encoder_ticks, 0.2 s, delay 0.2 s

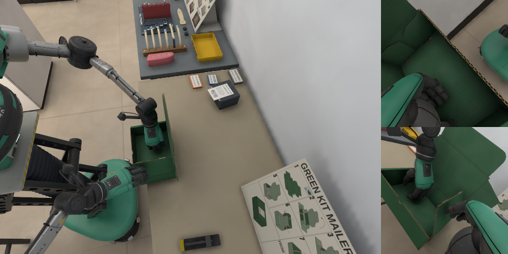R joints 14 71 -50 136 18 -43 53, 346 -135 933, 11 15 -98, 89 42 16, 96, tips 15 -12 123, 21 106 124, 4 107 125, -13 107 122, -28 104 102. L joints 55 28 -80 80 70 -64 -43, 439 66 825, 4 35 -93, 3 93 36, 34, tips 15 -22 124, 21 -72 125, 4 -72 126, -13 -72 121, -28 -74 109. Torso joints 364. Base. Camera 515 -366 1645, 12 49 -86, 98 -20 2
2205,2853,1478,3600,2254,1561,2646,96,15,-12,123,21,106,124,4,107,125,-13,107,122,-28,104,102,2679,2363,1134,2956,2847,1318,1555,34,15,-22,124,21,-72,125,4,-72,126,-13,-72,121,-28,-74,109,364,0,0,2048

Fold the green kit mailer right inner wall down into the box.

2359,2783,1411,3516,2511,1508,2340,96,16,-11,123,22,108,124,3,107,125,-13,107,121,-28,104,102,2674,2357,1125,2943,2841,1320,1554,46,15,-22,124,23,-94,126,4,-72,126,-13,-72,121,-28,-74,109,364,0,0,2048
